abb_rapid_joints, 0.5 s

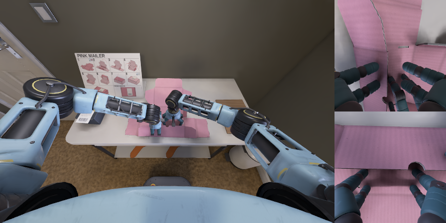R joints 58 15 -82 75 60 -81 -30, 472 -33 16, 0 0 -100, 0 100 0, 83, tips 18 -50 131, 19 49 131, -19 49 131, -19 -50 131. L joints 86 23 -120 104 57 -60 -86, 443 62 36, 29 -1 -96, 96 -1 29, 37, tips 19 27 112, 19 -26 110, -19 -26 110, -19 27 111. Torso joints 698. Base. Head 0 55. Camera 120 1 637, 57 0 -82, 0 -100 0
T_ROB_R: MoveAbsJ [58.1,14.9,-82.1,74.8,60.3,-81.2,-29.8], vmax, fine, tool0;
T_ROB_R: g_MoveTo 83.3;
T_ROB_R: Set_thumb [18.5,-50.1,131.0];
T_ROB_R: Set_index [18.6,49.4,131.1];
T_ROB_R: Set_middle [-18.6,49.0,131.0];
T_ROB_R: Set_ring [-18.6,-50.0,131.1];
T_ROB_L: MoveAbsJ [85.6,23.2,-120.2,103.6,57.5,-59.6,-85.6], vmax, fine, tool0;
T_ROB_L: g_MoveTo 36.8;
T_ROB_L: Set_thumb [18.6,27.3,111.6];
T_ROB_L: Set_index [18.6,-25.7,109.9];
T_ROB_L: Set_middle [-18.6,-25.5,109.7];
T_ROB_L: Set_ring [-18.6,27.2,111.5];
Set_torso [697.5];
Set_base [0.0,0.0,0.0];
Set_head [0.0,55.1];

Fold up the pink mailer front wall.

T_ROB_R: MoveAbsJ [57.5,14.7,-82.5,74.0,60.0,-80.3,-30.3], vmax, fine, tool0;
T_ROB_R: g_MoveTo 75.7;
T_ROB_R: Set_thumb [18.2,-45.1,131.2];
T_ROB_R: Set_index [18.6,42.8,131.3];
T_ROB_R: Set_middle [-18.6,42.1,131.4];
T_ROB_R: Set_ring [-18.6,-42.8,131.3];
T_ROB_L: MoveAbsJ [84.9,22.6,-120.1,101.2,57.9,-58.8,-86.5], vmax, fine, tool0;
T_ROB_L: g_MoveTo 38.5;
T_ROB_L: Set_thumb [18.6,26.8,111.2];
T_ROB_L: Set_index [18.6,-26.8,111.1];
T_ROB_L: Set_middle [-18.6,-26.7,111.0];
T_ROB_L: Set_ring [-18.6,26.9,111.2];
Set_torso [696.0];
Set_base [0.2,-0.1,0.0];
Set_head [-0.2,55.0];
